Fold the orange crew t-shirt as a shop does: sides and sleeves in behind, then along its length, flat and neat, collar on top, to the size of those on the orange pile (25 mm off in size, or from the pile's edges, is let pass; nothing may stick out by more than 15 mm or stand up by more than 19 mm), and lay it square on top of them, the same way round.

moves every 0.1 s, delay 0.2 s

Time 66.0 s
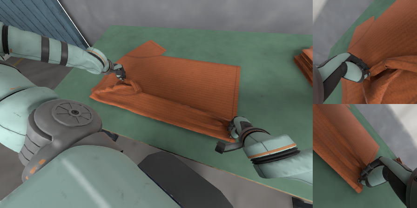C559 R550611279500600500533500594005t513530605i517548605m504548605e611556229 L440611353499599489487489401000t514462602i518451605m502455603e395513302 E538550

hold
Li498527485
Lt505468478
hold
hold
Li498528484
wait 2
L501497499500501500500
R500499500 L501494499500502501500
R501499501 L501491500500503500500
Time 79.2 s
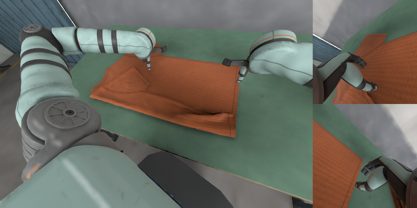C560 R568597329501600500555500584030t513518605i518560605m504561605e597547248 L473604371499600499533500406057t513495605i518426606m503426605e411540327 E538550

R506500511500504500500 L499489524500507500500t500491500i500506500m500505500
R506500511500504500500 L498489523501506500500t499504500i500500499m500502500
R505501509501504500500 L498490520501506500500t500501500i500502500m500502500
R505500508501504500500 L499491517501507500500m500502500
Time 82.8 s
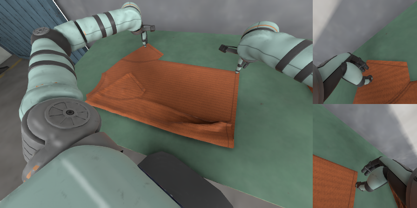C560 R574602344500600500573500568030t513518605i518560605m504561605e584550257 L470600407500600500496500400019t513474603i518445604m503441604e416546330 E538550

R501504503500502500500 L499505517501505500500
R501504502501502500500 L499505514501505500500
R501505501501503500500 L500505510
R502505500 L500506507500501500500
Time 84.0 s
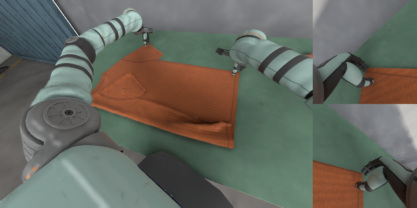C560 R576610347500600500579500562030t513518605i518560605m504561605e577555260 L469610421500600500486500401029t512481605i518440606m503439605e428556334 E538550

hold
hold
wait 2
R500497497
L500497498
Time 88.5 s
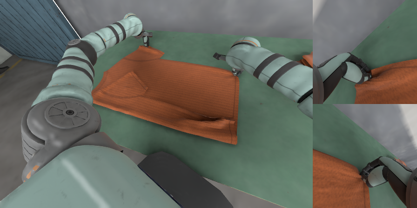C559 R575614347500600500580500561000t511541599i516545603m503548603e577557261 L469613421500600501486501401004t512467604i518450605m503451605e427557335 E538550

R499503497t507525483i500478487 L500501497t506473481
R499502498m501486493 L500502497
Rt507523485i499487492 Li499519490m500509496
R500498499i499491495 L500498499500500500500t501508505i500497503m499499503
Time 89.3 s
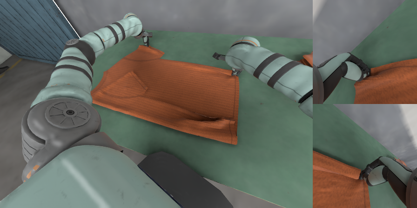C560 R574614346500600500580500561000t512545599i517534599m506549605e577557260 L469613420501600501486501401000t512462604i518455605m504455605e426557334 E538550

L500501498i500505499m500505500
R500500498t505522484 Li500506499m500506500
Lt502488496i499509497m500505498
Lt504472487i497519491m501510494
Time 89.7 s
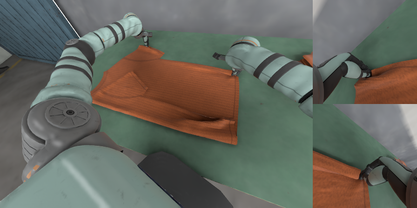C560 R574614346500600500580500561000t512545599i517534599m507549605e577557260 L469613420501600501486501401000t512463605i518457606m503459606e426557334 E538550

Lt507459474i495527483m502515490
Lt508458472i495528482
hold
Lt508464474i496525484
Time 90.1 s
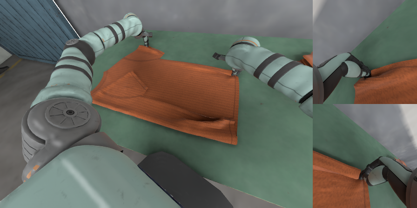C560 R574614346500600500580500561000t512545599i517534599m507549605e577557260 L469613420500600500486501401000t511457603i518461604m503461605e426557334 E538550

hold
hold
Lt508467476
hold
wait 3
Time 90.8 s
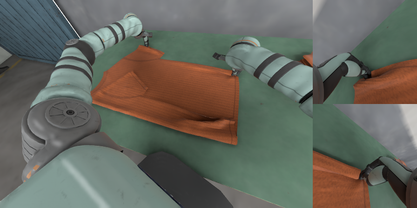C560 R574614346500600500580500561000t512545599i517534599m507549605e577557260 L469613420500600500486500401000t511452602i518461604m503463604e426557334 E538550

hold
Lm501507496
Lt509471478i496524484
hold
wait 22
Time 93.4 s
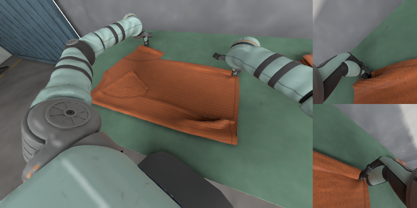C560 R574614346500600500580500561000t512545599i517534599m507549605e577557260 L469614420500600500486500401000t511449600i518463603m504467602e426557334 E538550

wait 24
Li496522485
hold
hold
hold
hold
hold
hold
hold
hold
hold
hold
hold
hold
hold
hold
hold
hold
Lm501507495
Lt508474481i496520487m501506496
L500498499t505488492i498510494m500499499
Lt503505501i499500500m499493502
L501497500t502519504i500489502m499485504
L501495500t502516505i500493502m499490504
L501494500t502520505i500487502m499487505
L500494500t501517506i500490503
L500494500500501500500t501523505i501485502m499483505
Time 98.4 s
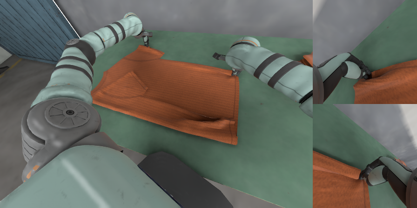C560 R574614346500600500580500561000t512545599i517534599m507549605e577557260 L469613420500600500486500401000t511451599i517461603m504466600e427557334 E538550

L500494499t501519506i500490503m499486506
L500493499t501524506i501484503m499481506
L500493499t501520507i501488505m499485508
L500493498t501526507i500482505m499483507
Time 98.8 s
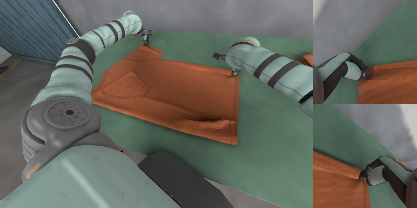C560 R574614346500600500580500561000t512545599i517534599m507549605e577557260 L469611420500600500485500401000t511452598i517462601m504465598e427556334 E538550

L500492497t500522507i502486506m499485508
L499491497t500528506i503480506m498481508
L499491498t500522506i503485506m498485508
L499492498t499528506i502480506m497480509
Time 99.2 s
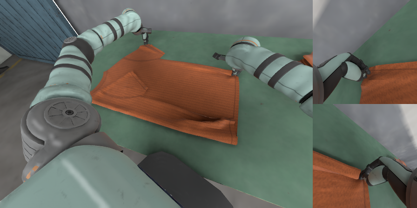C560 R574614346500600500580500561000t512545599i517534599m507549605e577557260 L469608420500600500485500401000t512453597i518461601m504465597e426554334 E538550

L499493498t498522506i502486506m498485509
L499493498t498528506i503481506m497480509
L500494498t497521506i503490504m497483509
L500495498t499513501i500492500m500486502
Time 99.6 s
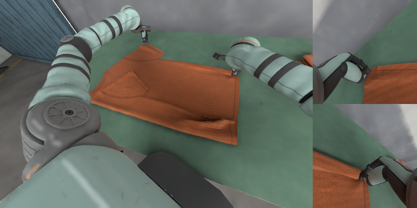C560 R574614346500600500580500561000t512545599i517534599m507549605e577557260 L468606420500600500485500401000t513463599i520450606m503458601e425553334 E538550

Lt500512501i499490499m501486501
Lt501512501i499487499m501486500
Li498491499
Li498496499
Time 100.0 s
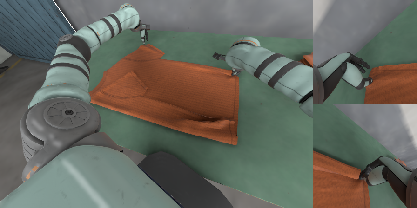C560 R574614346500600500580500561000t512545599i517534599m507549605e577557260 L468605420500600500485500401037t511485603i520435607m502436606e425553334 E538550

Lt501502501m501498500
Li499500499
Lt501500501i499500499
hold
hold
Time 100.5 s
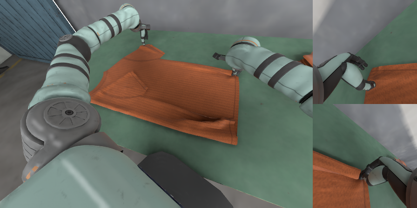C560 R574614346500600500580500561000t512545599i517534599m507549605e577557260 L468605420500600500485500401046t512490604i518432606m503432606e425553334 E538550

L501499498
L501501498t501500500
L501504498
L501506498
L502507498500500501500
L502507498
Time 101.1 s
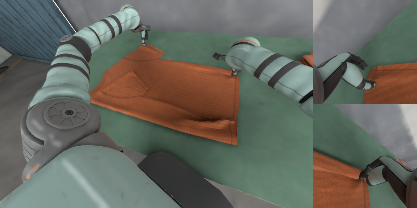C560 R574614346500600500580500561000t512545599i517534599m507549605e577557260 L468607420500600500485500401045t513490604i518432606m503432606e425554334 E538550

L502506498
L501506498
L501504498
L501502498
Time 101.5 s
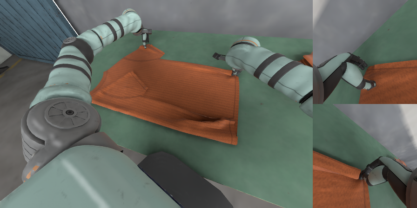C560 R574614346500600500580500561000t512545599i517534599m507549605e577557260 L469611420499600500485500401045t513490604i518432606m503432606e426556334 E538550

hold
hold
hold
L500499498
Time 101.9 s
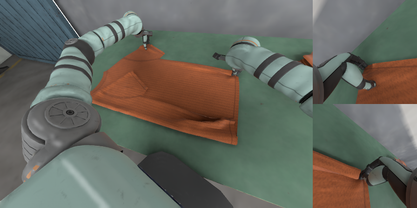C560 R574614346500600500580500561000t512545599i517534599m507549605e577557260 L469612419500600500485500401045t513490604i518432606m503432606e426556334 E538550

L500501498
L500502499
L500502499
L500501498
L500502498
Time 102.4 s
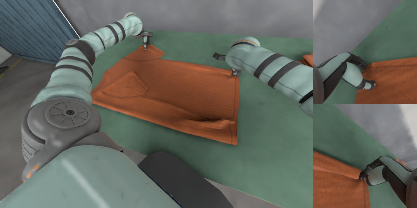C560 R574614346500600500580500561000t512545599i517534599m507549605e577557260 L469613420500600500485500401045t513490604i518432606m503432606e426557334 E538550

L500503499
Lm500501500
hold
hold
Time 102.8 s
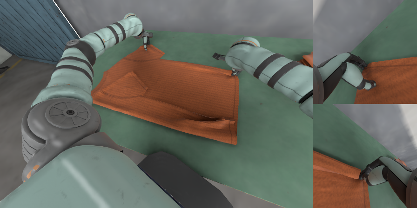C559 R574614346500600500580500561000t512545599i517534599m507549605e577557260 L469613420500600500485500401045t513490604i518432605m503432605e427557334 E538550

Lm500500499
L500502498
hold
Lt499499500
Lm500500501
hold
Li501501500
Lt500498500i500502500m500502500
Lt500493500i500504500
L500502498t501487499i500508499m500504499
Lt501482497i500511498m500505499
Lt501484497i500511498m500506499
L500501498t501489498i500507499m500505499
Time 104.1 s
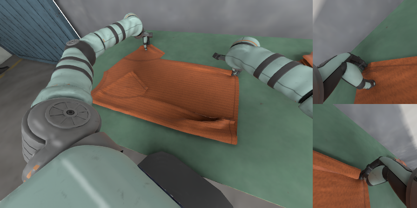C559 R574614346500600500580500561000t512545599i517534599m507549605e577557260 L469613420500600500485500401036t513484604i518436605m503435605e426557334 E538550

Lt500496500i500503500m500504500
L500501498t500502501i500499501m500501501
Lt499507501i500497501
L500502497t499509502i500495502m500499501
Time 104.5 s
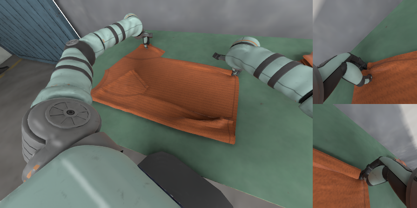C560 R574614346500600500580500561000t512545599i517534599m507549605e577557260 L469614419499600500485500401017t514472602i518444604m503440604e426557334 E538550

Lt499507502i500497502m500501501
Lt499503501i500497501m500499500
L500502498t500495500i500502500m500502500
Lt501489498i500506499m500504499
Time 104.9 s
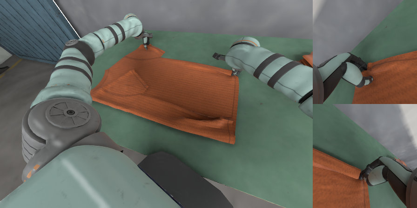C559 R574614346500600500580500561000t512545599i517534599m507549605e577557261 L469613419500600500485500401024t513478604i518443605m503440605e426557334 E538550

L501503498
Lt501488497i500508498m500505499
L501502497t500491497i500506498m500504499
Lt500492497i500506498m500504499
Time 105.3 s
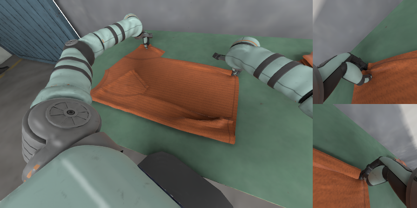C559 R574614346500600500580500561000t512545599i517534599m507549605e577557260 L469614419500600500485500401010t514468602i518448604m503444604e426557334 E538550

L500501498i500504499
L500501497t500494498m500502500
L500502497m500502500
Li499504499
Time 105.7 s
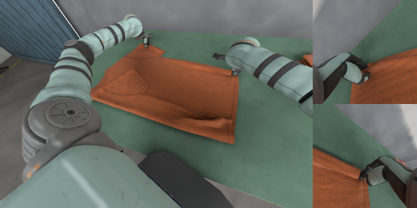C560 R574614346500600500580500561000t512545599i517534599m507549605e577557260 L469614418500600500485500401003t514465601i518451603m503447603e425557334 E538550

Lm500502500
Lt500496499i500504500
Lt500495498
Lt501493498i500505499m500502500
Li500506499m500503500
L500503497
Lt501492497i500506498m500503499
L500503497t501491497i499507498m501503499
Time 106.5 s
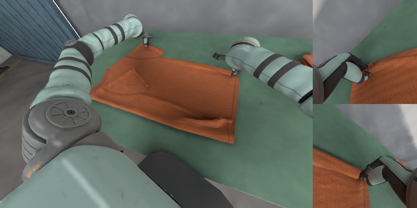C559 R574614346500600500580500561000t512545599i517534599m507549605e577557260 L469614418500600501485501401002t514465602i518452604m503449604e425557334 E538550

L500502497
L500502497
L499503497t501490496m500503499
hold
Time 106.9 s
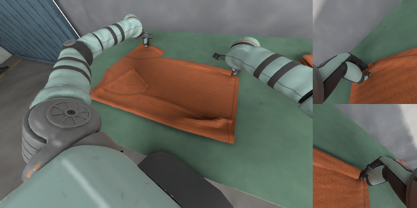C559 R574614346500600500580500561000t512545599i517534599m507549605e577557260 L469614418500600501485500401001t513465602i517452604m504450604e424557334 E538550

L499502498
Li500508497
Lm500503499
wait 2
R500499499500499500500 L500501498
R500498499 L500499497
R500496498501498500500 L499496497
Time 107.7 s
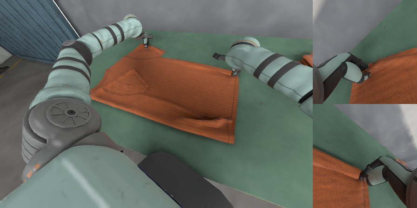C559 R574614346500600500579500561000t512545599i517534599m507549605e577557260 L469614417500600500485500401001t514465602i518452604m504451604e424557333 E538550

R500494497501498500500 L499492496
R500493496500498500500m498484492 L499488495
R500492496500498500500 L498486494
R499492497 L498486494
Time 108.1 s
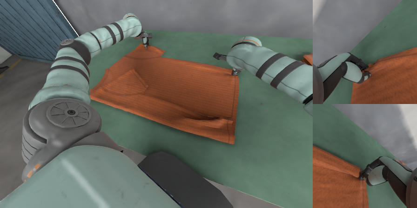C560 R574612345500600500578500563000t512545599i517534599m506549605e579556259 L468612416499600500485500401001t514465602i518452604m504451604e422555332 E538550

R499492497500498500500t507520486i499489493m504487494 L499487494
R499493496500497500500t507516489i499488493 L498487494
R499493496500496500500 L498487494499501500500
R500493495500496501500 L498486493
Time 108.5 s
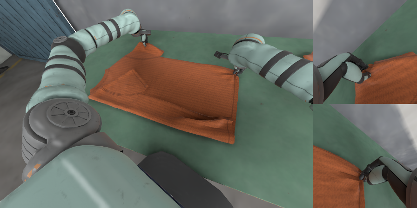C560 R574610345501600500576499565000t511552595i517534599m503538601e581555258 L468607414499600500485500401001t514465602i518452604m504451604e419551331 E538550

R499493495500496501500t507515489i499487492 L498486491500502500500
R499493495500496500500m501494497 L497485490
R499492495500496500500 L497484490500502500500
R498492494500497500500m501494497 L497484489
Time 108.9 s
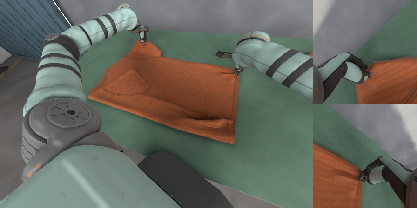C560 R573607343500600500571500570000t511552595i517534600m503538601e584554256 L466601411499600500483500401001t514465602i518452604m504451604e416548330 E538550

R499492494500497500500t504515489 L497484488500501500500
R499493494500496500500t504513490 L496484488500502500500
R499493494500496500500 L496484488
R499494495500497500500t505514490 L496487490500501500500
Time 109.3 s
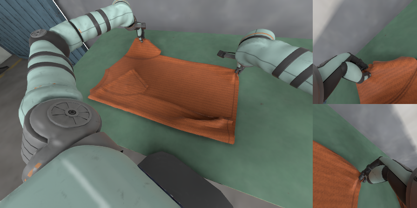C560 R573604342500600500568500574000t512554595i517534600m504535600e587553255 L465595407499600500481500402001t514465602i518452604m504451604e411543327 E538550

L498493494
hold
hold
Rt505514489
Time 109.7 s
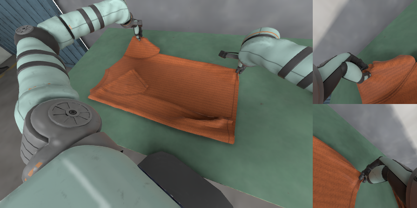C560 R573603341500600500565500576000t512554595i517534600m504535600e589552254 L464591404499600500479500402001t514465602i518452604m504451604e409540326 E538550

R500498498
hold
hold
hold
hold
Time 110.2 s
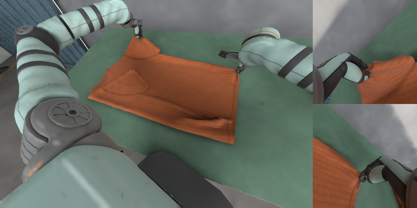C560 R572603341500600500565500576000t512554595i517534600m504535600e589552254 L464592404499600500479500402001t514465602i518452604m504451604e409540326 E538550

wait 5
R500498498501498500500 L499496496500501500500
R500497497501497499500 L499494494500502500500
R500496495501497499500 L497492492501503500500
R499495495501496499500 L496491489500503500500
R498494494501496499500 L495488486500503500500
R498493493502496500500 L495486484500503500500
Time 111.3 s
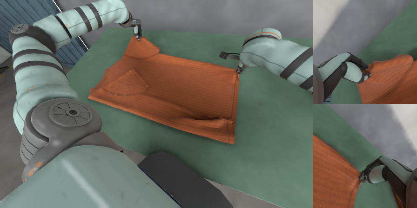C560 R572602340501600501562498579000t512554595i517534600m504535600e591552252 L463590402499600500476500403001t514465602i518452604m504451604e407537324 E538550

R498493493502496500500 L494486481500503500500
R499493492501496499500 L493485480
R499492492501497499500 L492484479499502500500
R498492492501497500500 L492484479499503500500
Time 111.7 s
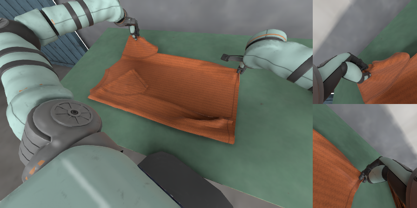C560 R572600338502600504557496582000t512554595i517534600m504535600e594551250 L461584395499600501472500404001t514465602i518452604m504451604e402529318 E538550

R498493491501496500500 L492485479500503500500
R498494491501496499500 L492486478500503500500
R499494492501496499500 L493488478499503500500
R498495492501496499500 L493489479499503499500
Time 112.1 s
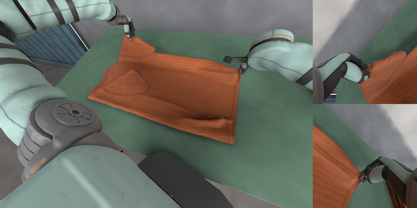C560 R571598335503600505552494585000t512554595i517534600m504535600e597550247 L457579386499600501468500405001t514465602i518452604m504451604e399519310 E538550

R498496492501497499500 L493492481500503499500
R499497493501497500500 L493494482500503500500
R499498494502497500500 L494497483500502500500
R499499494502497499500 L495499484501502500500
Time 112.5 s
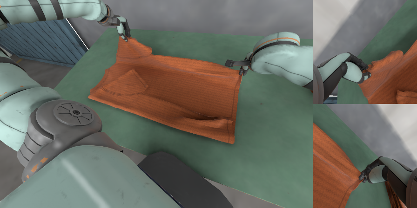C560 R570596332504600507547492588000t512554595i517534600m504535600e600550245 L454575378500600500464501407001t514465602i518452604m504451604e397510302 E538550

R498500493502497499500 L494501485501503499500
R498500493502497499500 L494503484501503499500
R499500493502498499500 L494505484501503500500
R500500493502498499500 L494506484501502500500
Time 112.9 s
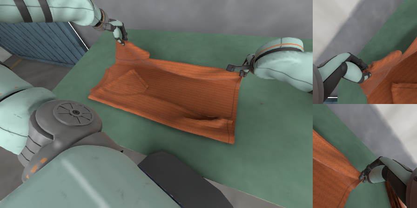C560 R569596330505599510543488590000t512554595i517534600m504535600e602551243 L451576372501600502460502408001t514465602i518452604m504451604e397505296 E538550

R499501494502497499500 L494507484501502499500
R498502494502497499500 L495507484501503499500
R499502494502498500500 L495508485502503499500
R499501494503498500500 L495509486502503500500
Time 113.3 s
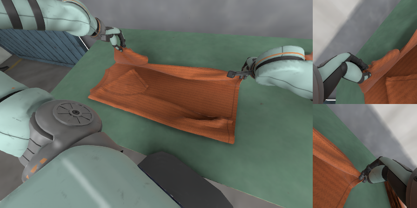C560 R569597328506599514539485591000t512554595i517534600m504535600e603552241 L449579365502600504457504410001t514465602i518452604m504451604e397502291 E538550

R499502494502497499500 L495509487501503500500
R499502495502497499500 L496509487501502499500
R500501496502497499500 L496509489501502499500
R500502496502498499500 L496509490501502500500
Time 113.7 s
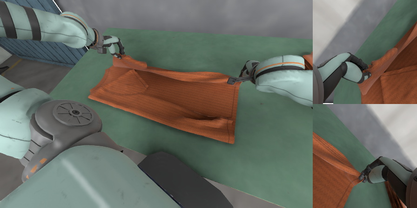C560 R568599326506598517535482592000t512554595i517534600m504535600e605554238 L447584360503600506453507412001t514465602i518452604m504451604e396501288 E538550

R500502496502498499500 L497509490501502500500
R500502496502499500500 L497510491502502499500
R500503496502499500500 L497511492
R499504496502499499500 L498513492501501499500
